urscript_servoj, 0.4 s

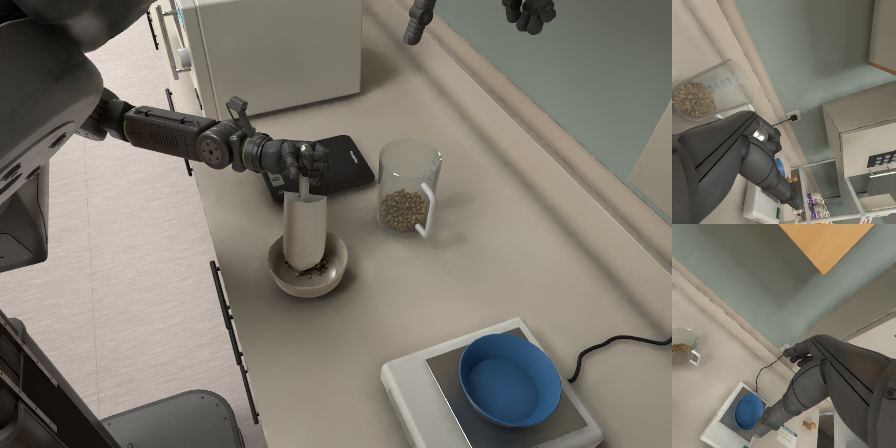R joints 152 39 -127 94 -71 69 -135, 533 -199 535, 0 0 -100, 100 0 0, 81, tips 13 -10 103, 18 89 104, 3 90 105, -11 90 102, -24 88 86. L joints 8 34 -40 114 43 -1 102, 468 10 232, 14 -94 32, -96 -5 27, 26, tips 3 4 104, 18 -35 55, 5 -35 56, -9 -30 50, -17 -34 86. Torso joints 899. Camera 287 -555 737, 23 64 -73, 94 -34 -1
servoj([2.6539, 0.6804, -2.2244, 1.6365, -1.2366, 1.2028, -2.3590]) # right
rq_move(0) # right
set_thumb([0.013, -0.010, 0.103]) # right
set_index([0.018, 0.089, 0.104]) # right
set_middle([0.003, 0.090, 0.105]) # right
set_ring([-0.011, 0.090, 0.102]) # right
set_little([-0.024, 0.088, 0.086]) # right
servoj([0.1431, 0.5861, -0.6956, 1.9860, 0.7446, -0.0202, 1.7889]) # left
rq_move(173) # left
set_thumb([0.003, 0.004, 0.104]) # left
set_index([0.018, -0.035, 0.055]) # left
set_middle([0.005, -0.035, 0.056]) # left
set_ring([-0.009, -0.030, 0.050]) # left
set_little([-0.017, -0.034, 0.086]) # left
set_torso([0.899])

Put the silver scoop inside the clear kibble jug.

servoj([0.1754, 0.5613, -0.6525, 2.0918, 0.7112, -0.2134, 1.7593]) # left
rq_move(167) # left
set_thumb([0.002, 0.003, 0.104]) # left
set_index([0.018, -0.038, 0.051]) # left
set_middle([0.005, -0.037, 0.053]) # left
set_ring([-0.009, -0.032, 0.045]) # left
set_little([-0.017, -0.034, 0.085]) # left
